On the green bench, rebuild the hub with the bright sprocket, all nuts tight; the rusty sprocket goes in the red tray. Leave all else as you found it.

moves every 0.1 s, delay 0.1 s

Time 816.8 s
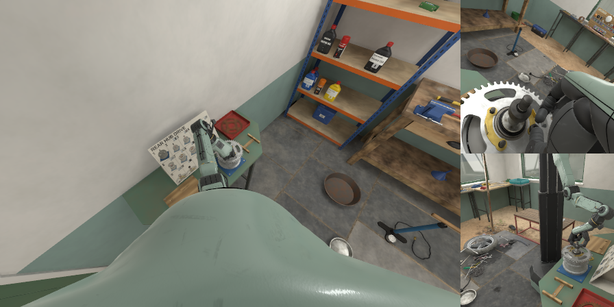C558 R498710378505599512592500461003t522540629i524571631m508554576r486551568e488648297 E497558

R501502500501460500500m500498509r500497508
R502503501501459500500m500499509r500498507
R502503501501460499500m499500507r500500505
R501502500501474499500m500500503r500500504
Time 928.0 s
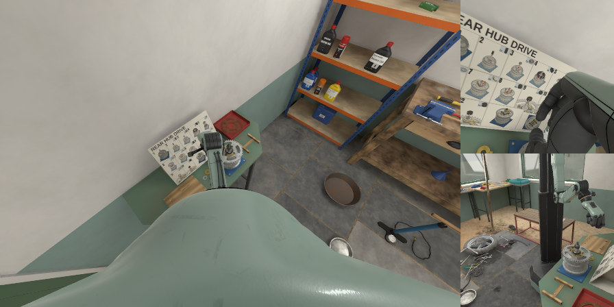C558 R470684369500600501462499592005t522539629i524574630m508552590r487549579e499662265 E497558

R499504500
R500503500500499500500
hold
hold
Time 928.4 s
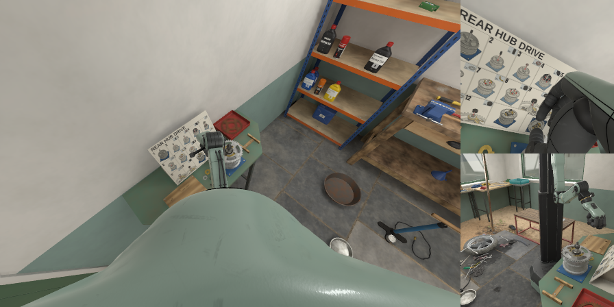C558 R470685369500600500457500590005t522539629i524574630m508552590r487549579e500662266 E497558

hold
B500500499
B500500494
B500500487
B500500480
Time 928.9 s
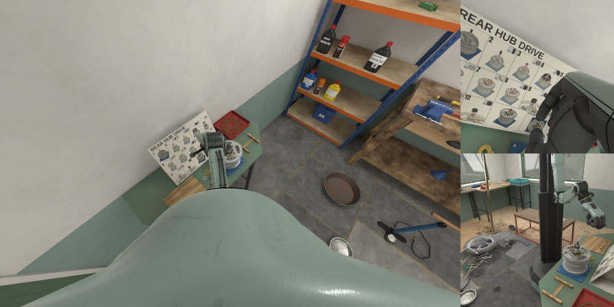C558 R470685369500600500457500590005t522539629i524574630m508552590r487549579e500662266 E497558

R501500500 B500500474
B500500468
B500500463
B500500458
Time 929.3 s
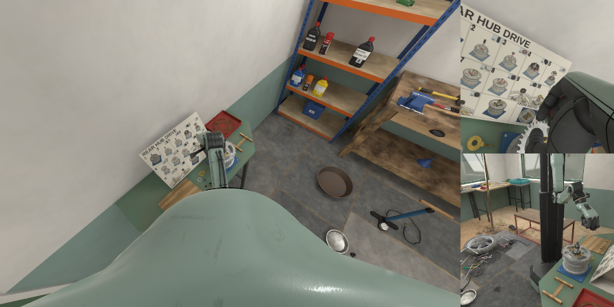C558 R470685369500600500457500590005t522539629i524574630m508552590r487549579e500662266 E497558

R501500500 B500500454
B500500449
B500500445
B500500442
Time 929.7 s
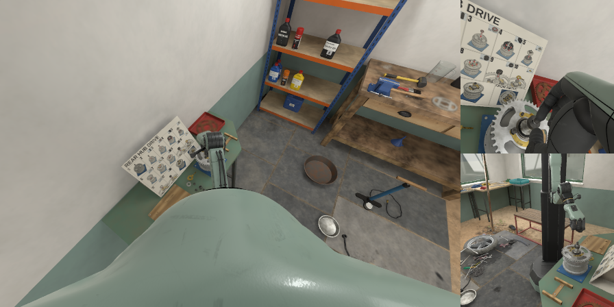C558 R470685369500600500457500590005t522539629i524574630m508552590r487549579e501662266 E497558

B500500439
B500500436
B500500434
B500500433
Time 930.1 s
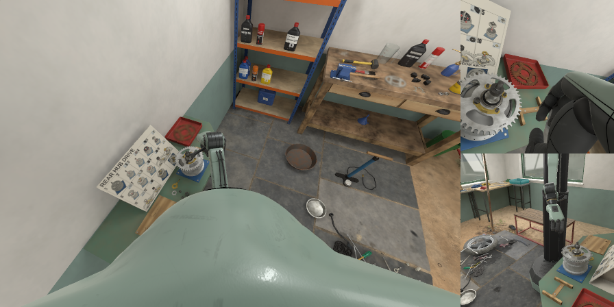C558 R470685369500600500457500590005t522539629i524574630m508552590r487549579e501662266 E497558

B500500432
B500500432
B500500432
B500500433
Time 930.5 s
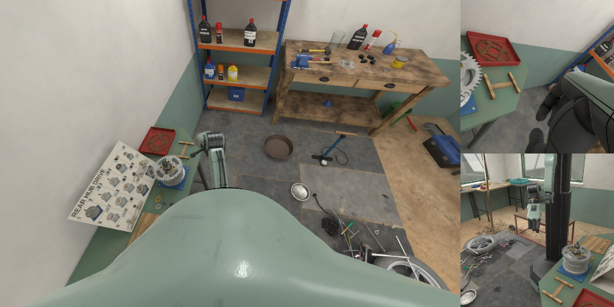C558 R470685369500600500457500590005t522539629i524574630m508552590r487549579e501662266 E497558

B500500435
B500500437
B500500439
B500500442
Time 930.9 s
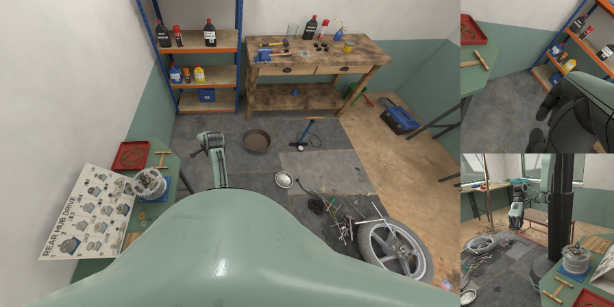C558 R470685369500600500457500590005t522539629i524574630m508552590r487549579e501662266 E497558

B500500446
B500500450
B500500455
B500500460
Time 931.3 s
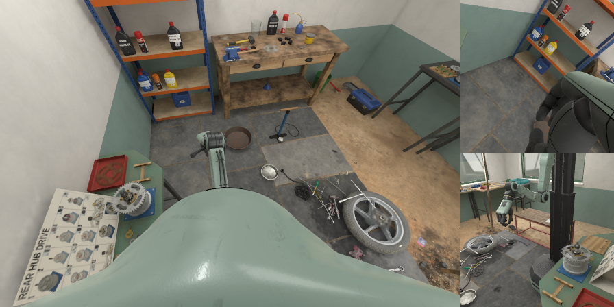C558 R470685369500600500457500590005t522539629i524574630m508552590r487549579e500662266 E497558

B500500464
B500500469
B500500476
R499500500 B500500482
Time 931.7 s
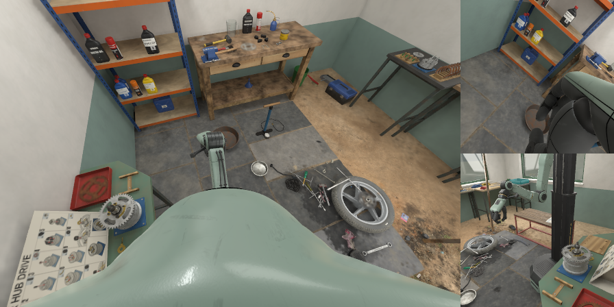C558 R470685369500600500457500590005t522539629i524574630m508552590r487549579e500662266 E497558

R498500499 B500500488
B500500494
B503500498
B510500500
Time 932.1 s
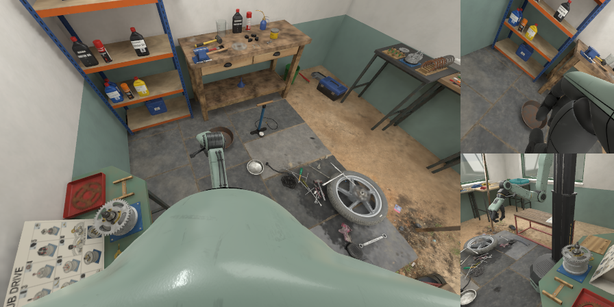C558 R470685369500600500457500590005t522539629i524574630m508552590r487549579e500662266 E497558

B521500501
B531500501
B539500501
B546500501
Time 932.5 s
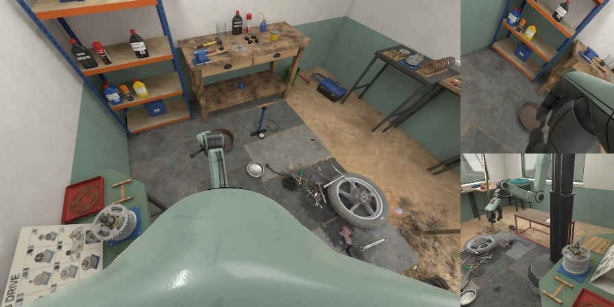C558 R470685369500600501457499590005t522539629i524574630m508552590r487549579e499662268 E497558

B552500501
B556500501
B558500501
B558500500
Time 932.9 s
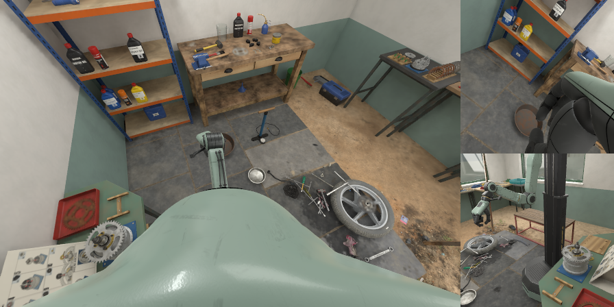C558 R470685369500600500457500590005t522539629i524574630m508552590r487549579e499662269 E497558

B556500500
B552500501
B546500501
B539500500
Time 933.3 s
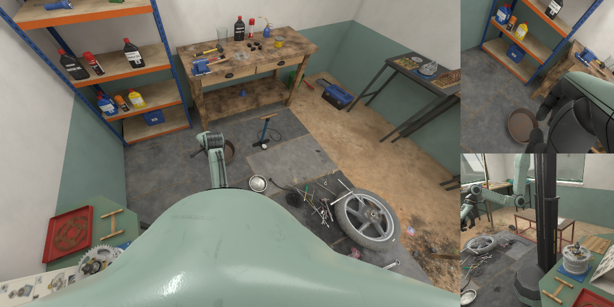C558 R470685368500600500457500590005t522539629i524574630m508552590r487549579e499662267 E497558

B531500500
B522500500
B511500500
B503500501
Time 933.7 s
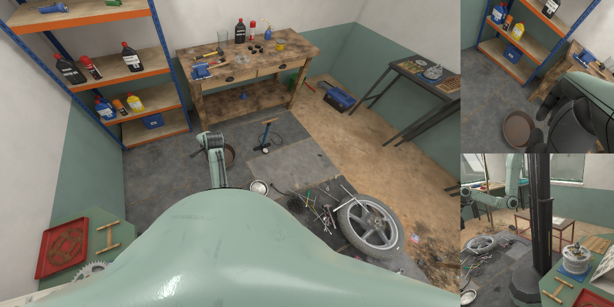C558 R470685368500600500457500590005t522539629i524574630m508552590r487549579e500662265 E497558

B500500505
B499500510
R500500501 B499500516
B500500521
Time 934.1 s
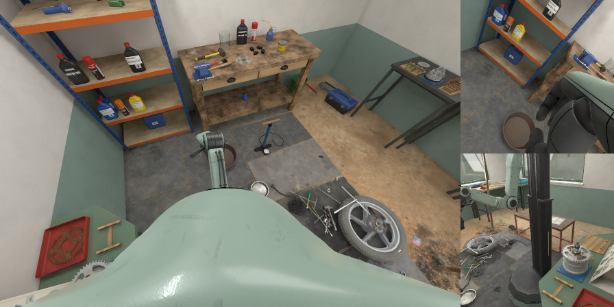C558 R470685369500600500457500590005t522539629i524574630m508552590r487549579e499662266 E497558

B501500526
R499500500 B500500530
R499500499 B500500535
B500500540
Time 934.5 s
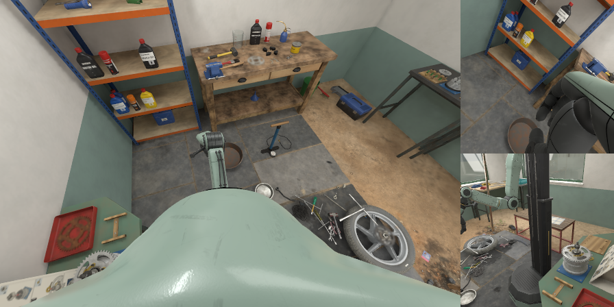C558 R470685369500600500457500590005t522539629i524574630m508552590r487549579e499662265 E497558

B500500544
B500500548
R499500500 B500500551
B500500555
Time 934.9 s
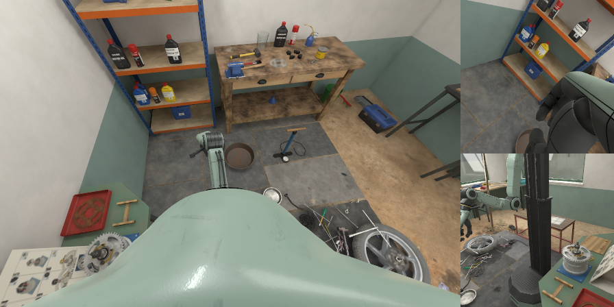C558 R469685369500600500457500590005t522539629i524574630m508552590r487549579e499662265 E497558

B500500558
B500500560
B500500562
B500500565
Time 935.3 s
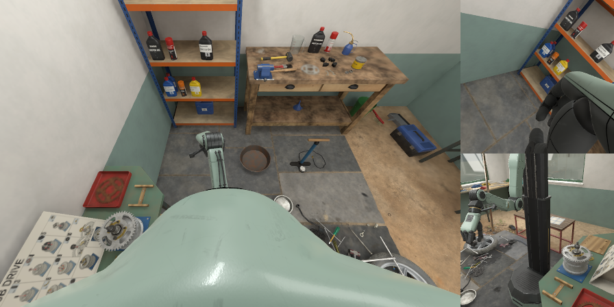C558 R469685369500600500457500590005t522539629i524574630m508552590r487549579e498662265 E497558

B500500567
B500500568
B500500569
B500500570
